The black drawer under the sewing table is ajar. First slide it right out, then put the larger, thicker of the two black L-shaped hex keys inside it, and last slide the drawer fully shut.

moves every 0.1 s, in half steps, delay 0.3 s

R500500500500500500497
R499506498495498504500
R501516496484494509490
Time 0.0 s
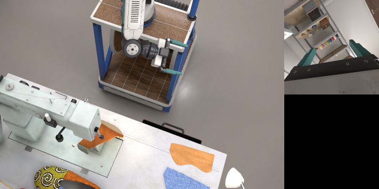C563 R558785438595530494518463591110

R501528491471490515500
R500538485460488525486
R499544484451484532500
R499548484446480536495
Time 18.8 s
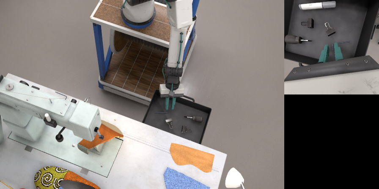C563 R552861420501588452401493486018

R563494566501450523500
R566504570500452521500
R564508566498450521500
R553522557501452523500
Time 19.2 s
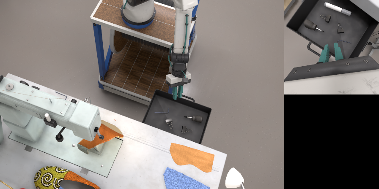C563 R562854430505586449413479456018

R539538544503458522500
R523556528503464524500
R511568515505470524500
R501568504507478521500
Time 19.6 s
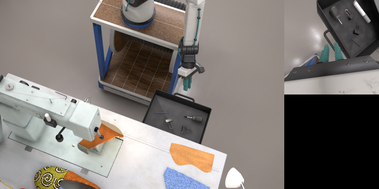C563 R575859444508588452443464426018

R496556495503482518500
R493536485501490510500
R488518476501496504500
R486506469501500502500
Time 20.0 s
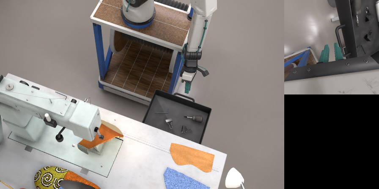C563 R576873445501590456465459416018

R484502461499502503500
R477500438
R470500415496504501500
R462500399497504503500
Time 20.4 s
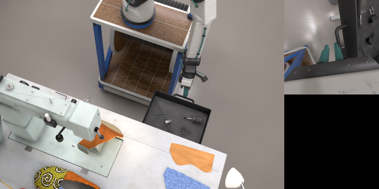C563 R574875440500590456467459415018

R460500391495502504500
R461498395494500502500
R463498402494500502500
R467498414493498504500
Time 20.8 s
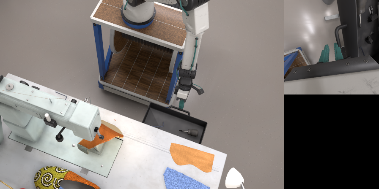C563 R567876420497589455466457416018

R471498427
R477498440494498502500
R482498449
R487498464496500501500
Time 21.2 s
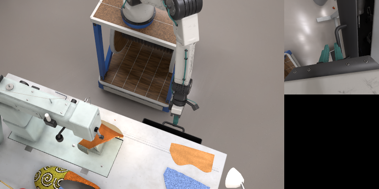C563 R559876400496587452468453418018

R490498476
R496498487
R498498492498500501500
R498498494
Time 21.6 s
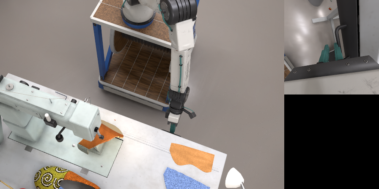C563 R555876390496586449469451419017

R498498494
R498498494
R498498494
R498498494
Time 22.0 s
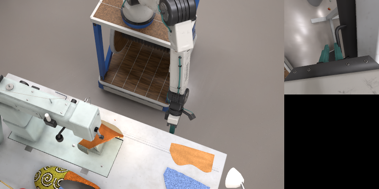C563 R555876388496586449469450419017

hold
hold
R503492510
R511482528500500500526
R520464550
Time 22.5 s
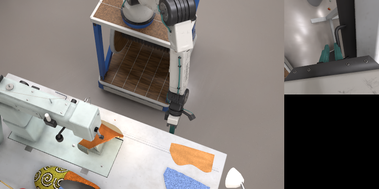C563 R554876388496586449469450419017

R525454566500500500540
R524444570500500500540
R523440566501500502540
R522442556501500502540
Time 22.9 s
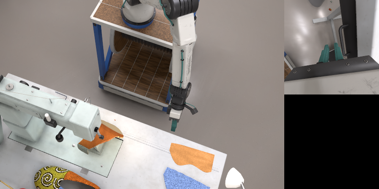C563 R558869398496586449469450419039

R519452547500500500531
R512466532
R507478521
R503490510
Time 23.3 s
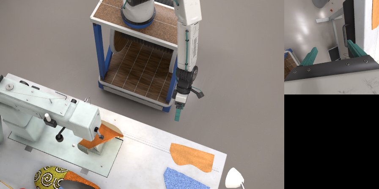C563 R563857409495586449470450419109

R501496502
hold
R500500500
hold
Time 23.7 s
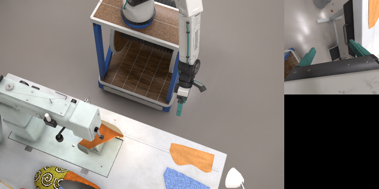C563 R564853413495586449470450419110

hold
hold
hold
hold
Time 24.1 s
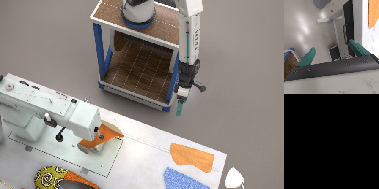C563 R564853413495586449470450419110

hold
hold
hold
